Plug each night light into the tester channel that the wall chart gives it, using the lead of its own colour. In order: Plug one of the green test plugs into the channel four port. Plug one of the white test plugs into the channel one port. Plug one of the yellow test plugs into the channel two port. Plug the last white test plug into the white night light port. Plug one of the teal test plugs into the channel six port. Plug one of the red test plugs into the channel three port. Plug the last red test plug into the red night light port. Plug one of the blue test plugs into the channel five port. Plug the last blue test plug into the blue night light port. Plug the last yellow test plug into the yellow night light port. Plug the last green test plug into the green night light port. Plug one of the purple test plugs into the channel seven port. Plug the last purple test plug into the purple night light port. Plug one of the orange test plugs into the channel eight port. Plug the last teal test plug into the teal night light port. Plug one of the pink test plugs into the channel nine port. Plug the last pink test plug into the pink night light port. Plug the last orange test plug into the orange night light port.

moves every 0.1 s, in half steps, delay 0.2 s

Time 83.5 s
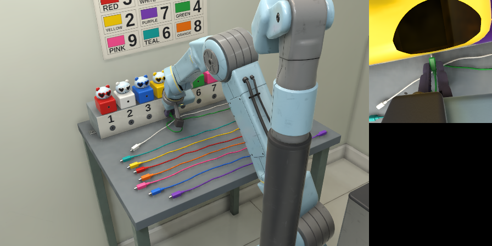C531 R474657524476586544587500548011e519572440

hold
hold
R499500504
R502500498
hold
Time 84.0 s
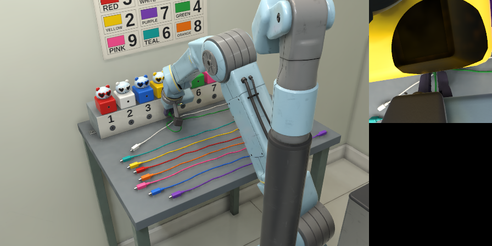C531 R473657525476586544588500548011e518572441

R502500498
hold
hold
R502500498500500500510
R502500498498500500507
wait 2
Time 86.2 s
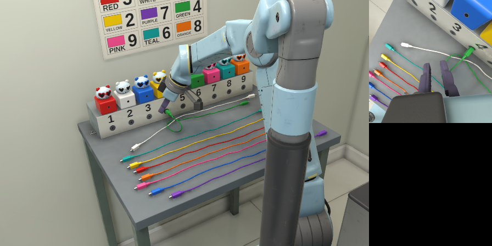C531 R470640500450586508515500599018e541564437

R466516456500444500500
R465524462500444500500
R465528468500444500500
R466532474498444500500
R467536478500444500500
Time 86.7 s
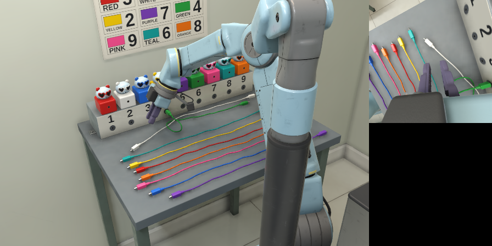C531 R462644489453587482464500593018e540569445

R470538484500448500500e464542545
R474534487500458500500
R481534495500470500500
R488532502500484500500
R494522503500494500500
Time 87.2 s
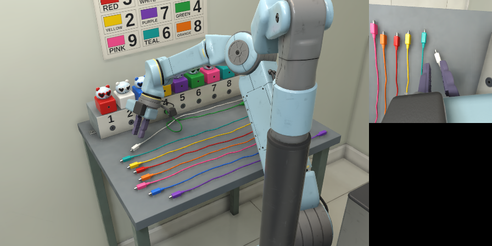C531 R454653483468587462424500565018e532579458

R498510500
R500502500500500500500
hold
hold
R498508500500498500500
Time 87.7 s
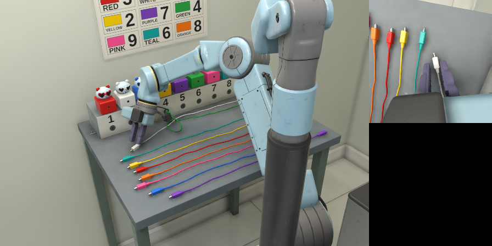C531 R452658483471587459419500559018e529583461

R496518503
R496522503502498500500
R500518502
R500512500
R500508500500500500482
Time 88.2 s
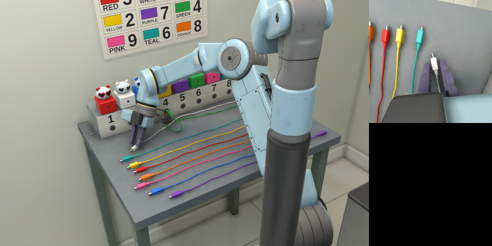C531 R452660484471587459418500558018e529584463

hold
hold
hold
R500498502
R500486500500504500500
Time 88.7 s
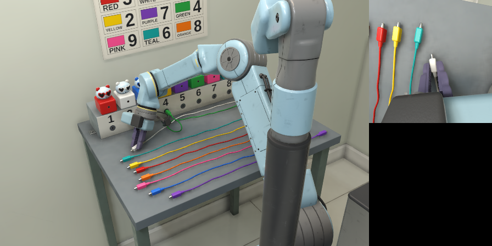C531 R452663483471587460418500557011e528585463

R500476500500508500500
R498476500500522500500
R496484501498536500500
R496488499498546500500
R494492499500552500500
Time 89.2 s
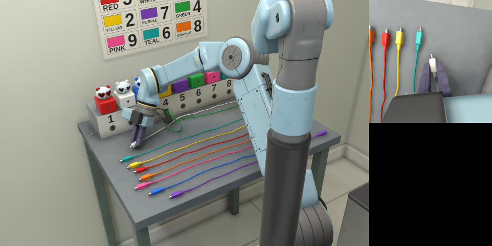C531 R451659484468587462423500564011e529582461

R492492499500556500500
R494494499500556500500
R492494501500556500500
R490492501502556500500
R488490504500556498500
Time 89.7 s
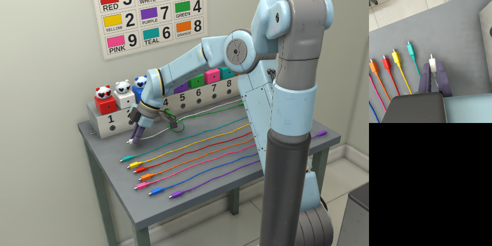C531 R450657484454587481462500593011e531574451

R484486504500556500500
R476482513500556500500
R470478520500556500500
R471480522500556500500
R474484520502556500500
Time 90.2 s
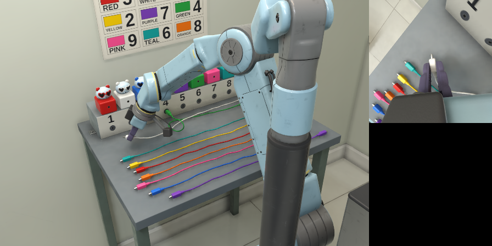C531 R446653485451587507515500599011e526568438

R476488517502556498500
R476492517500556498500
R478494517500556500500
R478496519500554500500
R480498517500546498500
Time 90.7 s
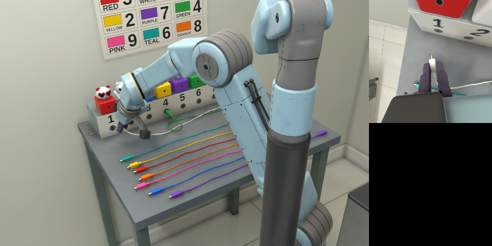C531 R439649491461587531562500579011e512568426

R484500518502536498500
R484506518502524500500
R488512518500510500500
R494510513
hold
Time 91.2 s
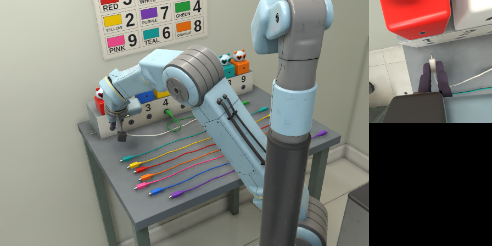C531 R434649496475587544587500550011e498574419

hold
hold
R500508500500500502500
R500518502
R499524504
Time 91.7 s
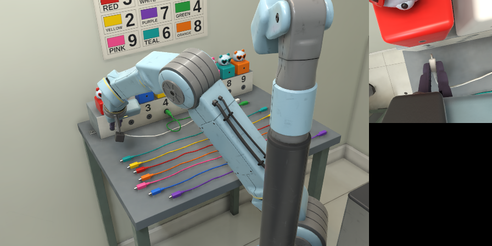C531 R433650497476587544587500549011e496575420

R497524505
R495522507
R495516509
R493508511
R492504513
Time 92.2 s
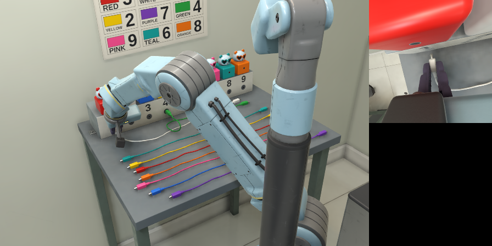C531 R433656498475586544587500549011e494577422

R492502515
R494500517
R493500519
R491502521
R493502519
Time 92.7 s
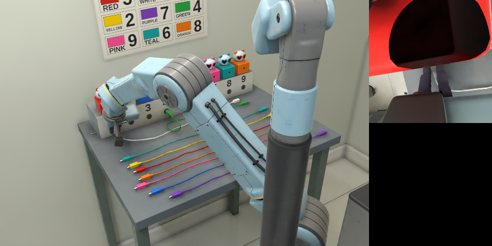C531 R431657501476587543587501549011e493579424

hold
R496502513504500501500
hold
hold
R499502506
R502502500
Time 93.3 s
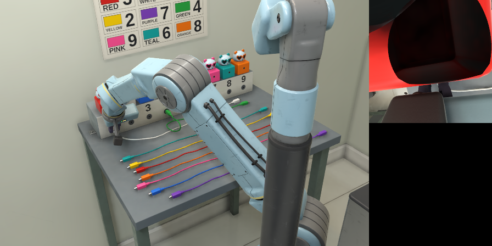C531 R430657502476587543587500548011e492580425

hold
hold
R502500500500502500510
R502500500500502500507
hold
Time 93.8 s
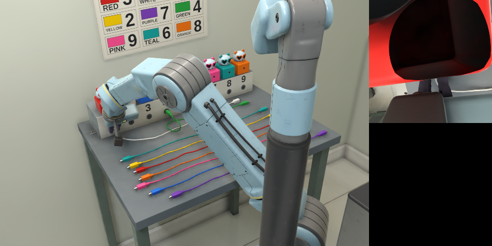C531 R430657502475586544587500549011e492580425

hold
R502498500
R505486493
R508472485500498498500
R512462472500488500500
R515466462500476500500
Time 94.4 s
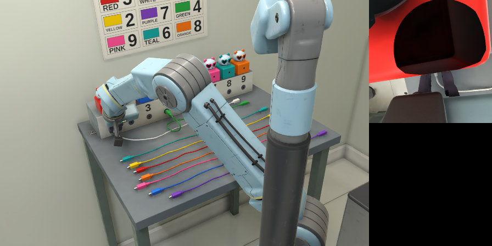C531 R431656501475586544588500548018e493579424

R522474457500464500500
R524482452500452500500
R524488456500448500500
R522492457500448500500
R523496459500448500500
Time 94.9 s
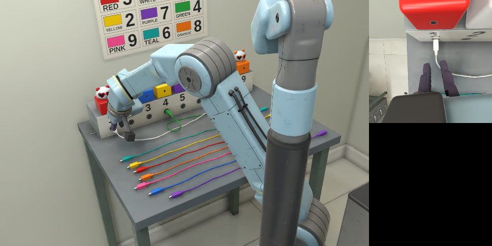C531 R436648491465586536572500569018e507570423

R523498459498448500500
R523500459498448500500
R523500461500448500500e540490515
R523502461500448500500
R523506459500448500500
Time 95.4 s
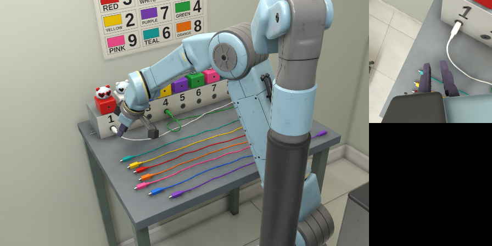C531 R442647480452586516531500595018e523565429

R525510458500448500500
R524514456500448500500
R525520460500448500500
R523524463500450500500
R518526469498460500500
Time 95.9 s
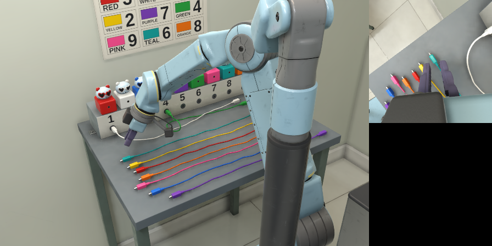C531 R448649469450586492484499599018e531564433

R515526476498470500500
R508526487500482500500
R503524494
R500516498500498498500
R500506500
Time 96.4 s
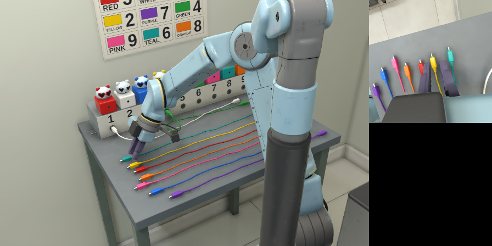C531 R453656461455586476452500588018e533566439

hold
hold
R502508498
R502518498502498500500
R502522498
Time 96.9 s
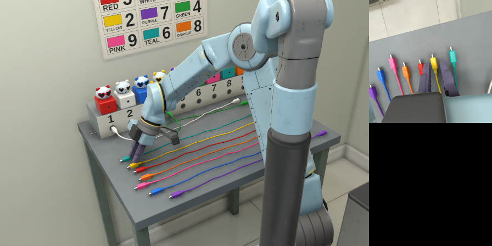C531 R453658461456587476451500587018e533567440

R500518500
R500512500
R500508500500500500482
R500504500
hold
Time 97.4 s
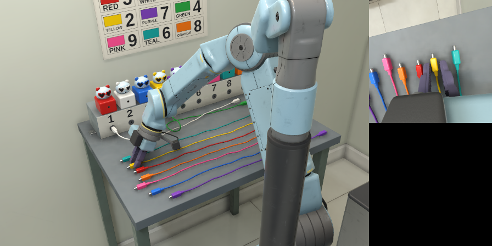C531 R453663461457587476450499587018e532568442

hold
R500498500
R500486500500502500500
R501470504500506500500
R500456512500522500500
